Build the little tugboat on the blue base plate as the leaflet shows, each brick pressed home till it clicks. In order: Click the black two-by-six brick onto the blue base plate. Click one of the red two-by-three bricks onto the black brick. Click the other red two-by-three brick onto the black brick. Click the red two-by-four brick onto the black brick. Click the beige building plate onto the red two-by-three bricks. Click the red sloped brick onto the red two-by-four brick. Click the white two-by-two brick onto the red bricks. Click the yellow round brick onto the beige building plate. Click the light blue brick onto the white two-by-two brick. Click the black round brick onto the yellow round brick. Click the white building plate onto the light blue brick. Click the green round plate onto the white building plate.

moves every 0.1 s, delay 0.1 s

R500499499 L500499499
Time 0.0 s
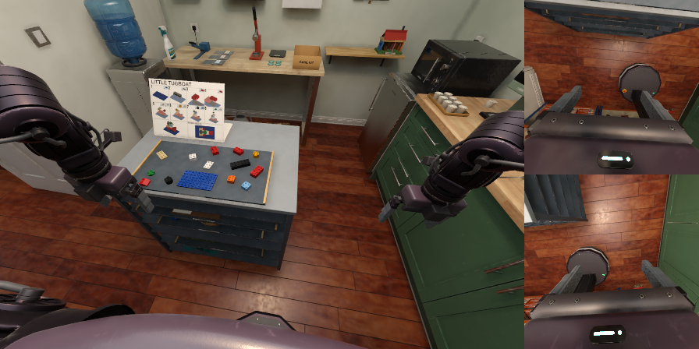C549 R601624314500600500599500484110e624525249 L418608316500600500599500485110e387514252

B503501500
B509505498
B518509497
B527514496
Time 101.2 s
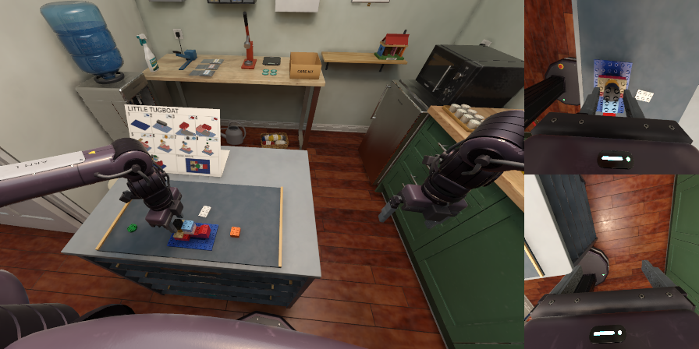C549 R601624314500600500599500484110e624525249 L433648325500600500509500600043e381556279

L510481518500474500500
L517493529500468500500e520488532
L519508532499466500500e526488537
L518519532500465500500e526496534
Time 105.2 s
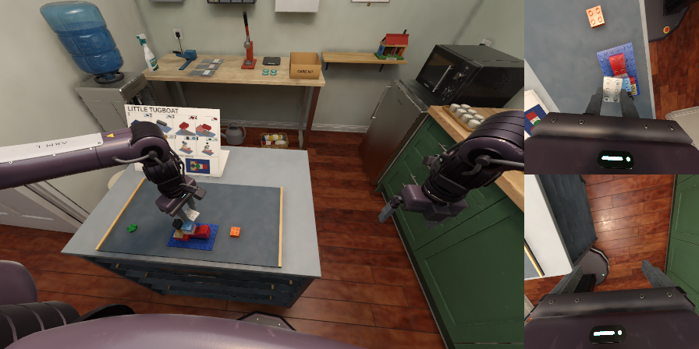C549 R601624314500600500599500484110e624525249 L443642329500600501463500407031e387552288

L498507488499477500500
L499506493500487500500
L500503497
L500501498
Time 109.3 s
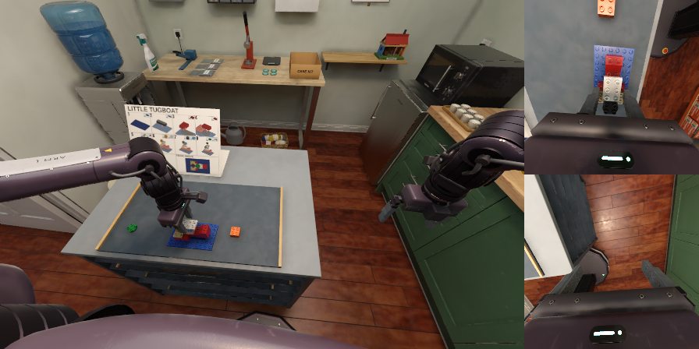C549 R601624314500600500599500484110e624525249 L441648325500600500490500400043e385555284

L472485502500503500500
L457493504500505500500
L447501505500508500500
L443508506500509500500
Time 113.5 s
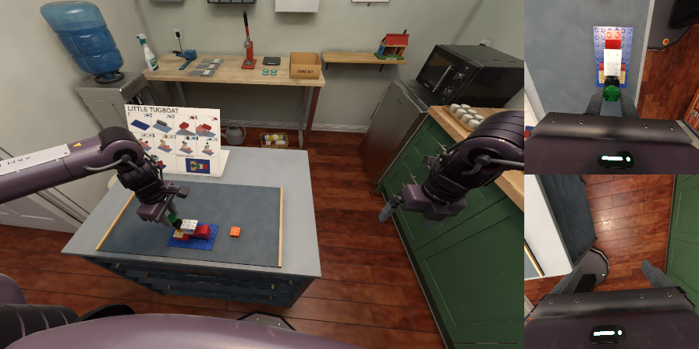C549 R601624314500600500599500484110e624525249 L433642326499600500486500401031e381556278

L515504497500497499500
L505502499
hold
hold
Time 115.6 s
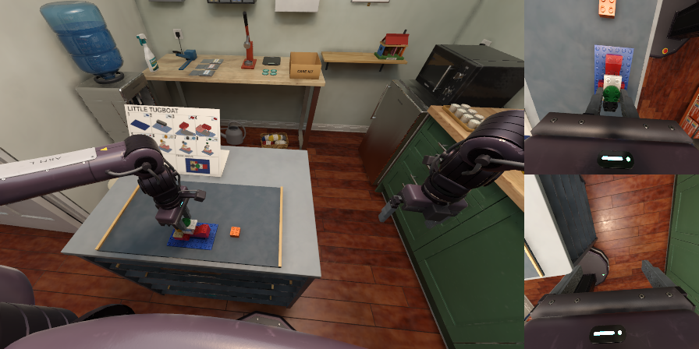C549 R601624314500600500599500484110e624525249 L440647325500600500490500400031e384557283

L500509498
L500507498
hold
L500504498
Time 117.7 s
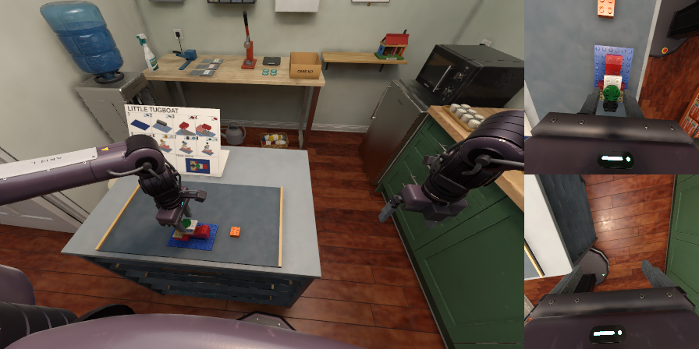C549 R601624314500600500599500484110e624525249 L441646325500600500490500401043e384557283

L494465501e497482495
L487466504e498479493
L481470506e497477490
L476475509e497479489
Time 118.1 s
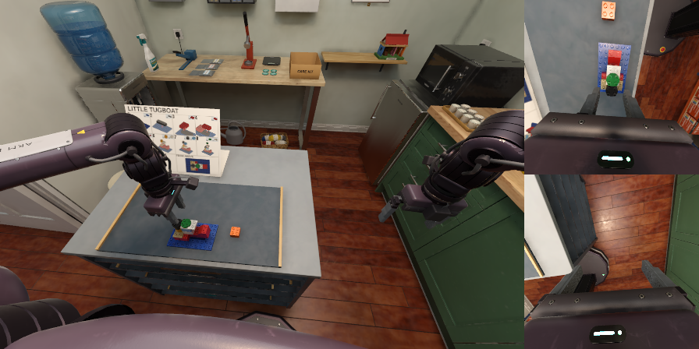C549 R601624314500600500599500484110e624525249 L438632326500600500490500401043e382550280

L472480511e498483490
L475486509e499486492
L483492506e499491495
L491496503e500496499
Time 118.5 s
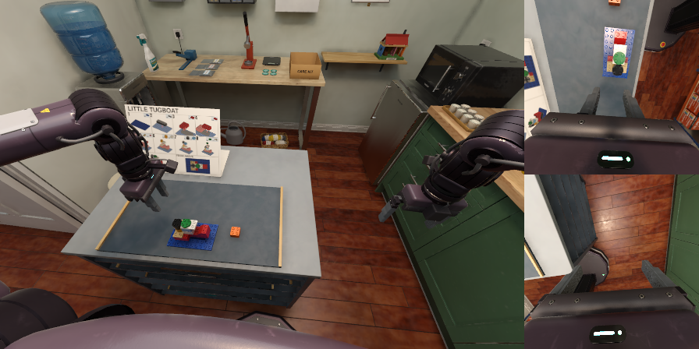C549 R601624314500600500599500484110e624525249 L427623330500600500490500401043e381543274

Le501498502
hold
hold
hold
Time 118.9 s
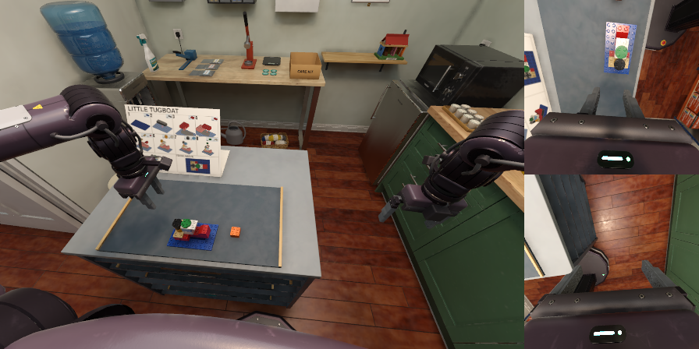C549 R601624314500600500599500484110e624525249 L424623331500600500490500401043e381543274

hold
hold
hold
hold
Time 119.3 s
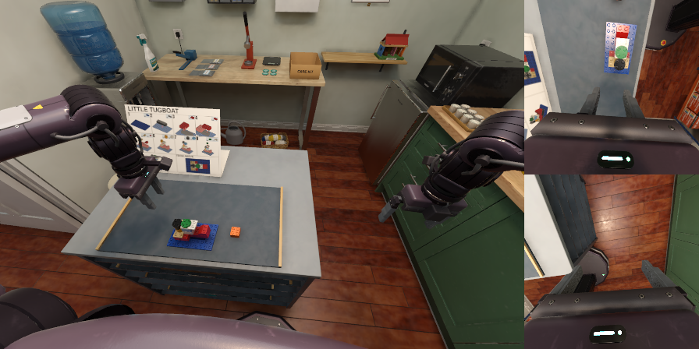C549 R601624314500600500599500484110e624525249 L424623331500600500490500401043e381543274

hold
hold
hold
hold
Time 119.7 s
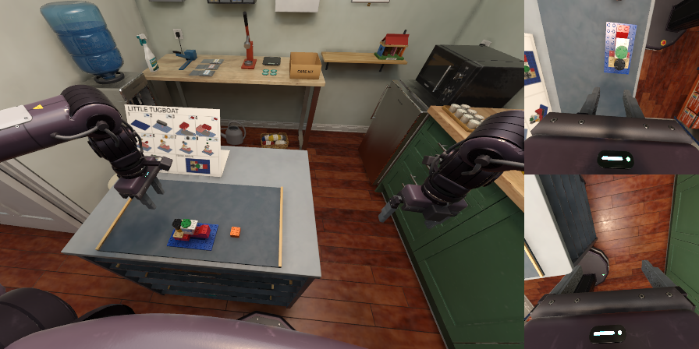C549 R601624314500600500599500484110e624525249 L424623331500600500490500401043e381543274

done
